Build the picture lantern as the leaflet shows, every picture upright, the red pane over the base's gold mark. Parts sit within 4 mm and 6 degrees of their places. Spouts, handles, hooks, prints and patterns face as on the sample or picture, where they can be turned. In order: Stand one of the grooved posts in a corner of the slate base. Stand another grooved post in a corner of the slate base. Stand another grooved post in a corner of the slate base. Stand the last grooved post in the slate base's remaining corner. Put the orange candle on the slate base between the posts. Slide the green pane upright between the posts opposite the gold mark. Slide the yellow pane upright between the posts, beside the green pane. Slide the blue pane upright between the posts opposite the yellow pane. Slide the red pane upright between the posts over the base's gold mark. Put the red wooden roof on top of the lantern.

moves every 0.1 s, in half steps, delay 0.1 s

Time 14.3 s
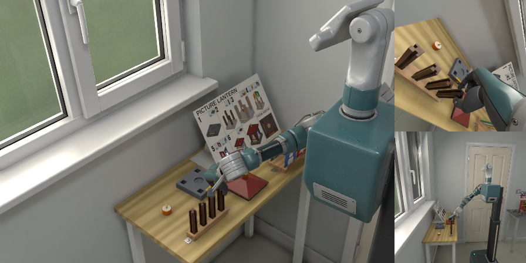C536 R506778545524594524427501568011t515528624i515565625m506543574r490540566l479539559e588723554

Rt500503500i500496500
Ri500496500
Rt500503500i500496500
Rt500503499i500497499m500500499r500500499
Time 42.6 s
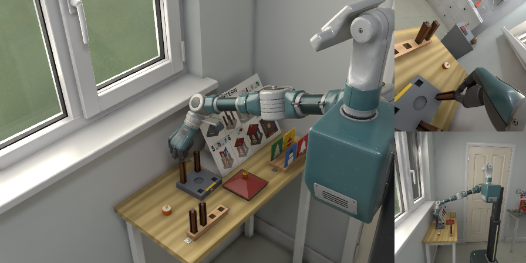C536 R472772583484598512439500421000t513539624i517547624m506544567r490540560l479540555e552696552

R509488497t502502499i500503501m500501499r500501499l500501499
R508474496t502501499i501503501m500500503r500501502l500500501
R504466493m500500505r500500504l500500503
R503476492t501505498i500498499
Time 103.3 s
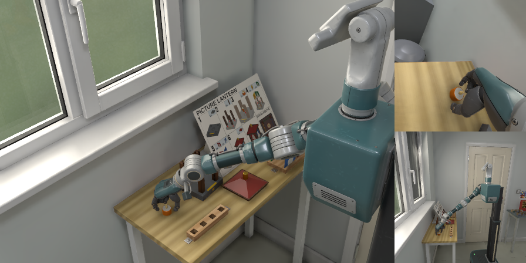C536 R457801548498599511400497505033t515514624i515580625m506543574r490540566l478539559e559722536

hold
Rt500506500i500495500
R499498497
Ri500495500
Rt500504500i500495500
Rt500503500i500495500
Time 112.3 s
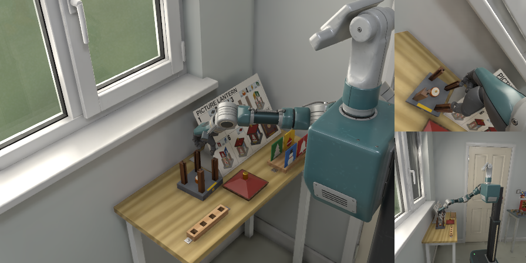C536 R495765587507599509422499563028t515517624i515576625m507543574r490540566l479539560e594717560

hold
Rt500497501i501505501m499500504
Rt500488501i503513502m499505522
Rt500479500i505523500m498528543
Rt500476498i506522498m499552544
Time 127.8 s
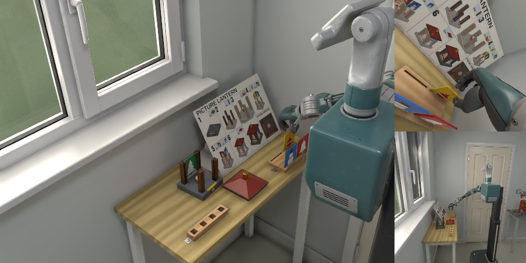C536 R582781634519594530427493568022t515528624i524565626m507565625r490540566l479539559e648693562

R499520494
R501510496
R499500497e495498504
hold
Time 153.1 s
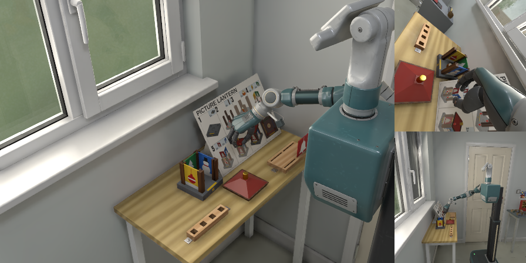C536 R532770603485597518405491471022t515528624i524566626m506565625r490541566l479539560e630700567

R576502520492536497500
R574504519492536497500
R573504520493538500500
R573504520493538500500
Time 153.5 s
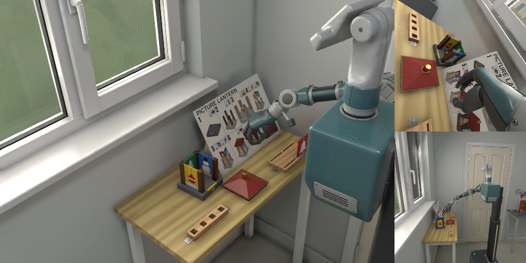C536 R546771607491598516401492494022t515528624i524566626m506565625r490541566l479539560e639694567

R575502522493536500500
R575502522493536500500
R573504520492536502500
R573504520493536503500
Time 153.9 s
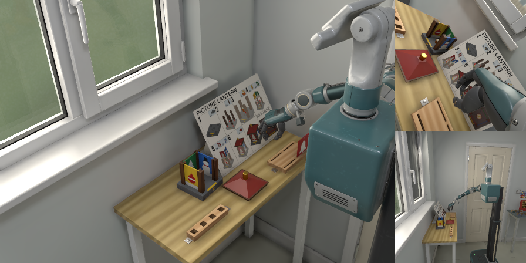C536 R564773613495599512403492525022t515528624i524566626m506565625r490541566l479539560e649684564

R575504522493538503500
R576502520493538503500
R574504519493536503500
R574504519493536503500
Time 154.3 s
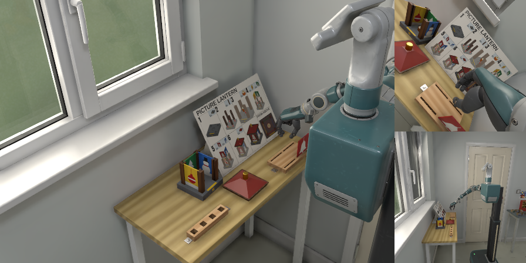C536 R578773618495600508412492547022t515528624i524566626m506565625r490541566l479539560e653678563

R571508519493536503500
R568514517495534504500
R549524509496526502500
R525530502497514501500
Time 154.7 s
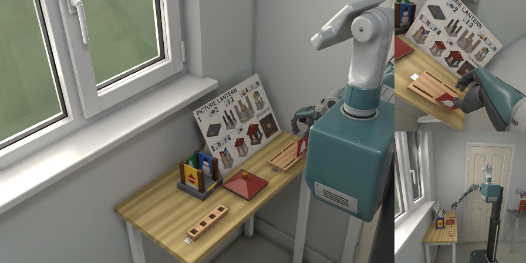C536 R593776622494600505427493568022t515528624i524566626m506565625r490541566l479539560e656673562

R505532496500506500500
R499530494
R496522492
hold
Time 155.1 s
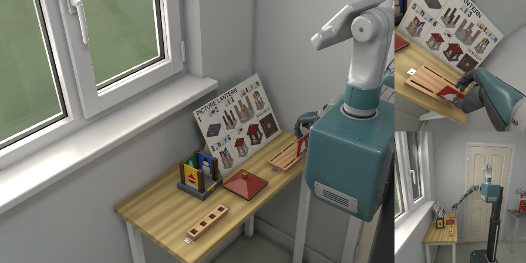C536 R595783623494600504430493571022t515528624i524566626m506565625r490541566l479539560e655677562

hold
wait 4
R497498491t500501500i500495499m500498500
R495498489503500499500t500504500i500493499m500495500
hold
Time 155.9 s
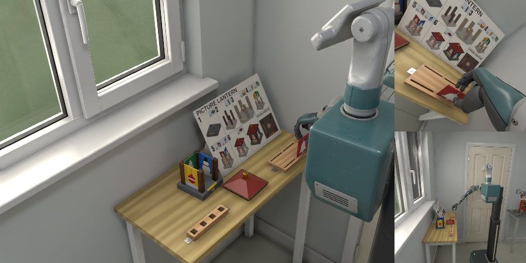C536 R595784623494600505430493571022t515528624i524565626m506565625r490541566l479539560e655679562

Ri500495500m500495500
Rt500503500i500496500m500495500
Rt500503500i500496500m500495500
Rt500503500i500495500m500495500
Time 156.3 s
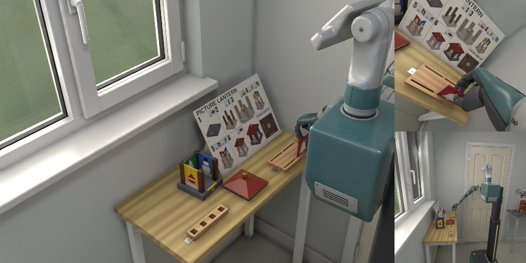C536 R595784623494600505429493570010t515533624i524557625m506558625r490541566l479539560e655679562

Rt500503500i500496500m500495500
Rt499503500i500495500m500495500
Rt499504500
Rt500502499i499499499m500499499
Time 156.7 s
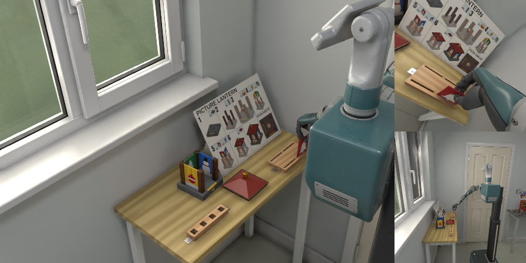C536 R595784623494600505429492570002t515535624i524552626m506552626r490541566l479539560e655679562

Rt501508497i498497498m500497497r500500498l500501498
Rt502514495i498494497m499494496r500500497l500500497
Rt502516494i498493497m499493496l501500497
Rr500500497l501500497
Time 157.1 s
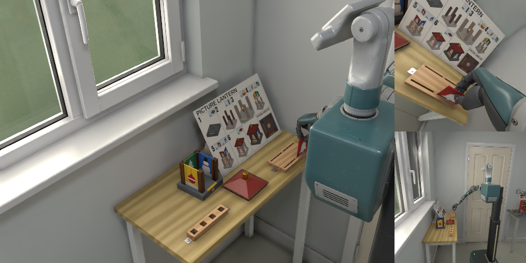C536 R595784623494600505429493570000t515537624i523552625m506552625r490541565l479539558e655679562

Ri498493497m500493497r500500497
R498486489t502514495l500500498
R498468489r500500497l500500498
R495450487
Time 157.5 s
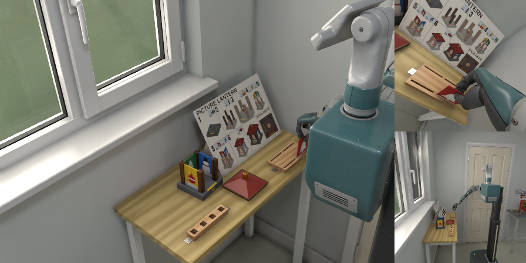C536 R595781623495600505429493570000t515538623i523551625m507552625r490540561l479539555e656677561

R486438478500500500500r500500497l500501498
R475446466500498500500
R465466455
R461482450r499501498l500501498
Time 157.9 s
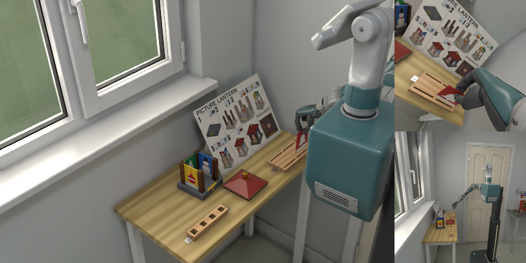C536 R590771618495600505429493570000t515538623i523552625m507552625r491540558l479540553e657668562

R460486452
R450484445500498500500
R435480435
R424476430m499493496r500502499l500501500
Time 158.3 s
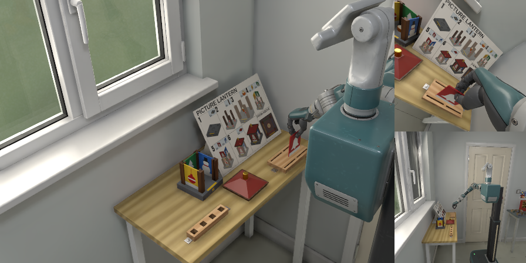C536 R581769609495600505428493569000t515538623i523552625m507552625r490541557l478541551e657667562

R419474434e497544498
R417476437500498500500e496562495
R418478440
R412476445
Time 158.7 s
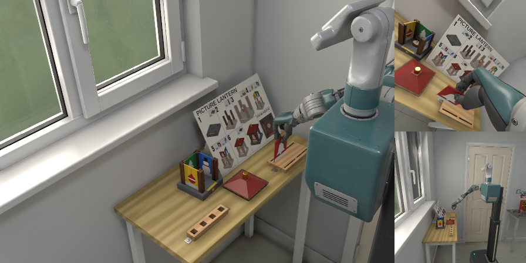C536 R564764596495600505428493569000t515538623i523552625m507551625r490543556l478542551e657676561

R408476450501498503500
R408476455
R405476458500498500500
R403476461
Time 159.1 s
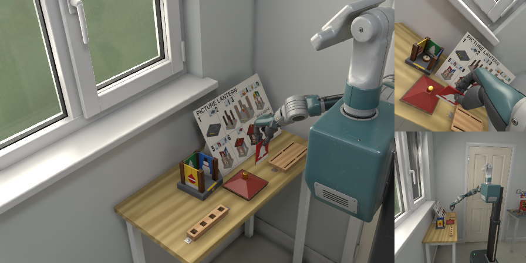C536 R545759586494600505427492568000t515538623i523552625m507551625r490543556l478542551e650695560

R403476466500498500500
R404478471
R401476474
R399476478500498500500
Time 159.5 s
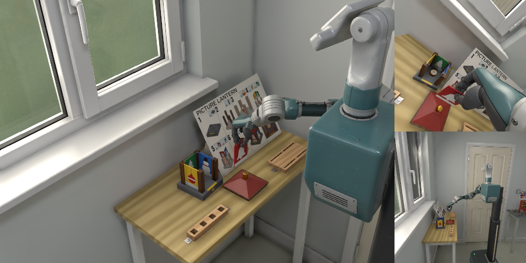C536 R522754579494600505426492567000t515538623i523552625m507551625r490543556l478542551e626714561

R399476482e396524504
R403478490
R409480492
R436496495
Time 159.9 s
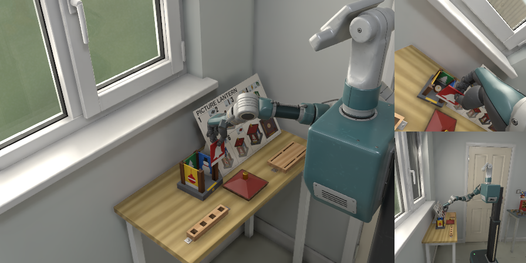C536 R503750577495600505425493566000t515538623i523552625m507551625r490543556l478542551e609717561

R466514496
R491518499
R501510496
hold
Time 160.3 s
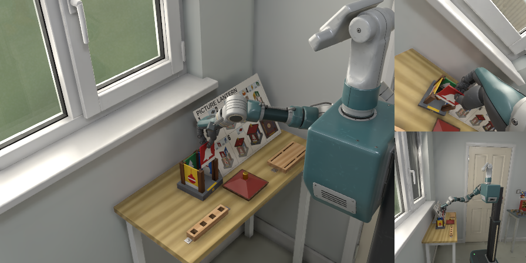C536 R496752577494600505426492566000t515538623i523552625m507551625r490543556l478542551e600719560

hold
hold
R500500500499494502500
R501500503499490502500
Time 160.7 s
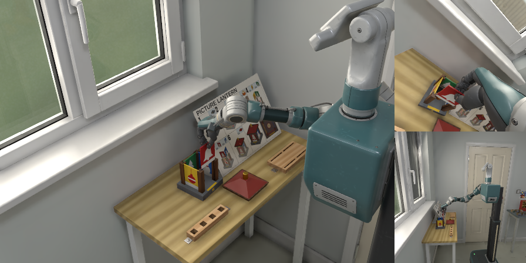C536 R496752577494600505425492566000t515538623i523552625m507551625r490543556l478542551e600719559

hold
hold
Rt501514495i499494498
hold
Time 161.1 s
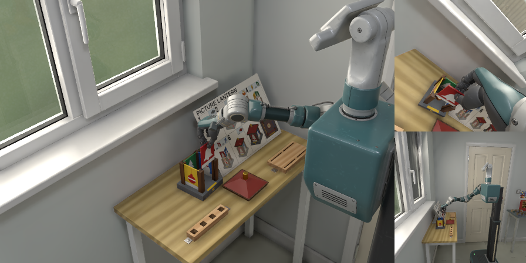C536 R496752578493600504423492563000t515538623i523552625m507551625r490543556l478542551e601718560

hold
R501506498498500499500
R500512500
R499514497499500497500
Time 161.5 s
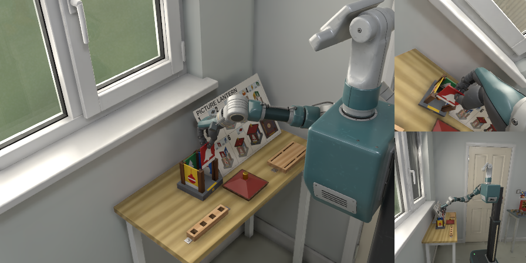C536 R496753578494600503423493563000t515538623i524552625m507551625r490543556l478542551e601719560

R499514497
hold
hold
hold
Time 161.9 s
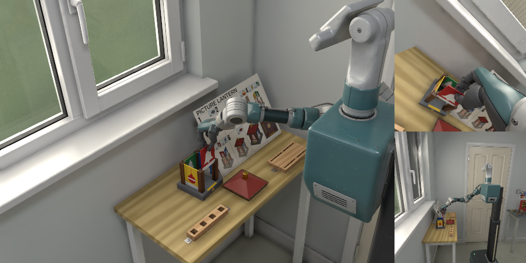C536 R496756578495600503423494563000t515538623i524552625m507551625r490543556l478542551e601719559

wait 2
R502512497
R502528497501500503500
R502544497
R501550498
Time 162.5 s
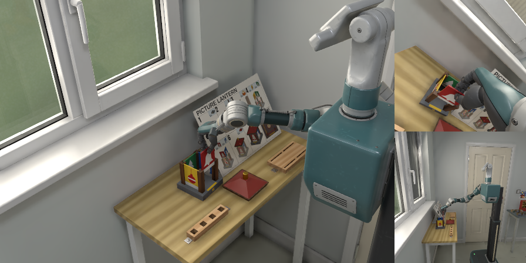C536 R496759578494600503423493563000t515538623i524552625m507551625r490543556l478542551e602720559

R499552497
R499552497
R501546498
R502542497
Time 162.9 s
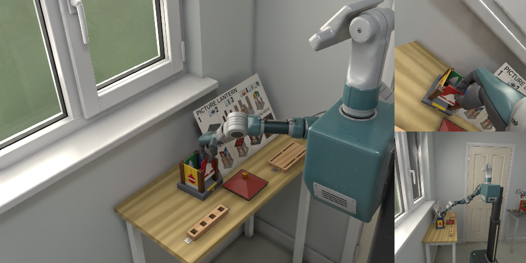C536 R496772578494600503423493563000t515538623i524552625m507551625r490543556l478542551e602724555

R502532497
R499524497e498500499
R499518497
R501516498500500500500
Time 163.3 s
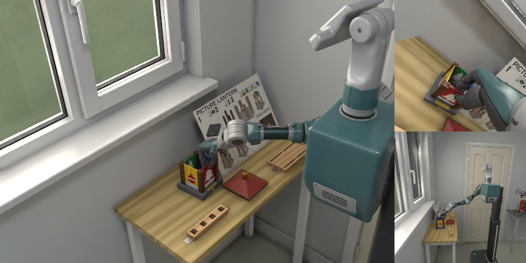C536 R496777578494600503423493563000t515538623i524552625m507552625r490543556l478542551e602725554

hold
R501504498
hold
hold
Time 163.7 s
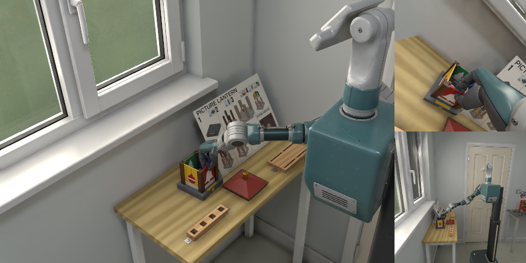C536 R496778578493600503423493563000t515538623i524552625m507551624r490543556l478542551e602725554

hold
Rt500507498i499497499m499497499
Rt499500500i500499500m500499500
Rt500499500i500501500m500501500
Rt500498500i500502500m500502500
Rt500498500i500503500m500503500
R501500496t500498500i500503500m500503500
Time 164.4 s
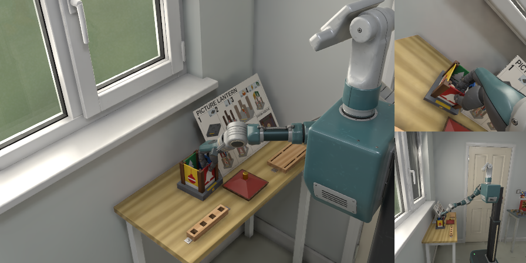C536 R496779578494600503423493563004t515535624i524554625m507554625r490543556l478542551e602726553

Rt500492500i500511500m500511500r500499504l501498502
Rt500486500i500516500m500516500l500499503
Ri500515500m500515500r500498507l501498506
Rt500493500l500500504
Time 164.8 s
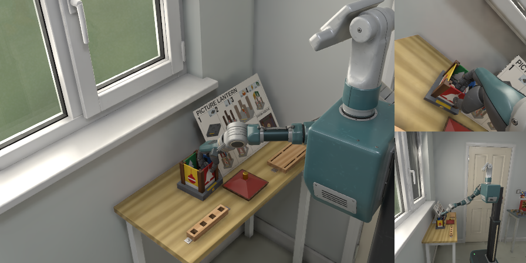C536 R496779578494600503423493563025t515526624i524566625m507566625r490542559l478541553e602726553

Ri500504500r500500503l500500502
Rr500500502l500500502
Rr500500502
hold
Rr500500502l500500501
Rr500499501
R501488498
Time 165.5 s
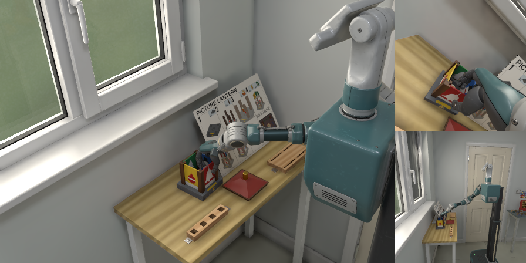C536 R496779578494600503423493563036t515521624i524572625m507572625r490541566l478540559e602726553

R501472498l501499501
R507456497501498498500
R518448498503494495500
R537456499508490491500
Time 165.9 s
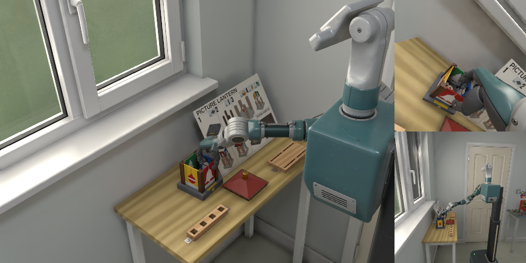C536 R497773578494600504422493562036t515521624i524572625m507572625r490540566l479539559e603724555

R560480500512484486500
R576504498514478483500
R579512500517476482500
R580516499520478482500
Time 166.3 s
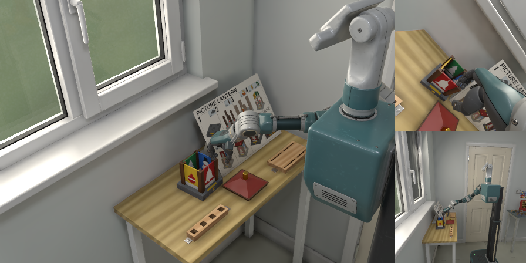C536 R513770579504599514413497549036t515521624i524572625m507572625r490540566l479539560e616718560

R580520499520478482500
R573534499518480483500
R562552498515482488500
R543556497512488493500
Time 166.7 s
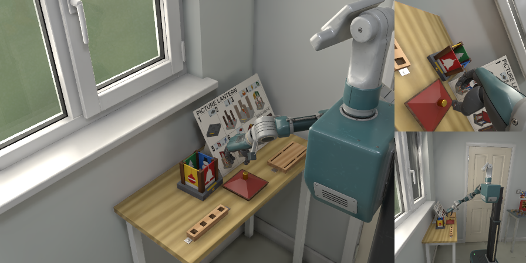C536 R528777580512595528407501536036t515521624i524572625m507572625r490540566l479539560e627714560

R524548500506494494500
R507530497e499502497
R499514497
hold
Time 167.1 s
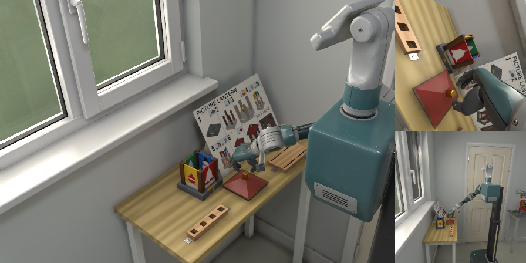C536 R532784580513594531406502533036t515521624i524572625m507572625r490540566l479539560e629715559

hold
hold
R501498498
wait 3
R499514497502500501500
R499528497
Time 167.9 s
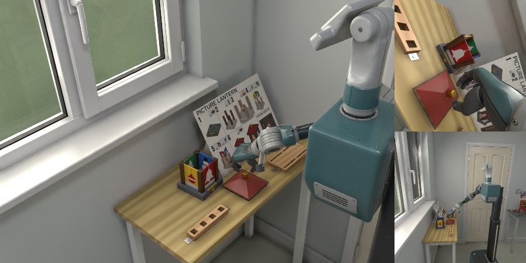C536 R532785580513594531406502533036t515521624i524572625m507572625r490540566l479539560e628715559

R499532497502500501500
R499526497
R499516497
R501504498
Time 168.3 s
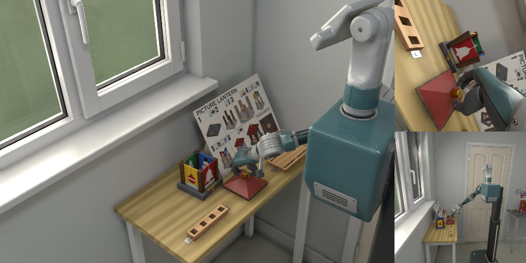C536 R531790580512594532406501533036t515521624i524572625m507572625r490540566l479539560e627718557

hold
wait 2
Rt500504501i500495500m500496501
hold
R501500498t500504500i500495500m500496500
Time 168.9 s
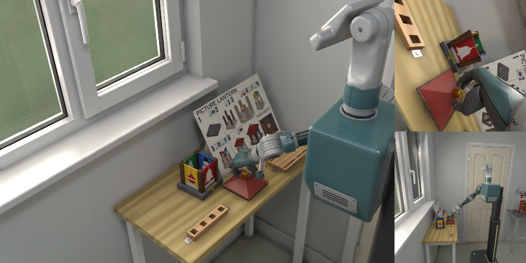C536 R531791580512594532406501533035t515522624i524571625m507571625r490540566l479539560e627718556

Rt500505500i500495500m500494500
Rt500505500i500495500m500494500
Ri500495500
Rt500505500i500495500m500494500
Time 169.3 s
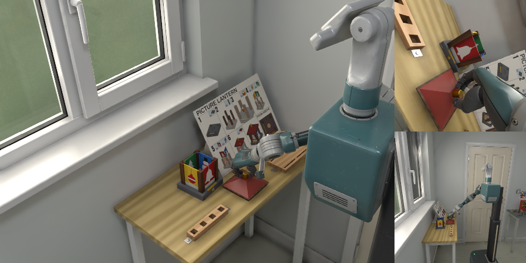C536 R532791580512594532406501533020t515528625i524564625m507563626r490540566l479539560e627718556

Rt500505500i500495500m500494500
Rt500501500i500494500m500494500
Rt500505498i499498499m499498498
Rt501512496i499496498m499496497r500501498l500500498
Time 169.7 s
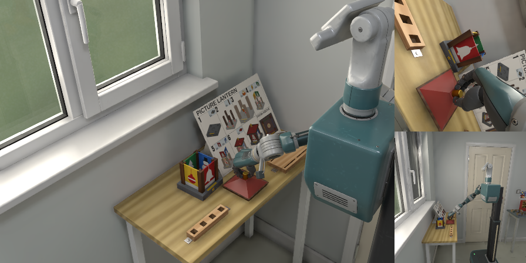C536 R531791580512594532406501533015t515529625i524559626m507559626r490540566l479539560e627718556

Rt502520493i498494497m499494496r500500497
Ri499492497m500493497l501500497
R499498497m500492497r500500497
Rt501516495i498491497r500500497l501501497
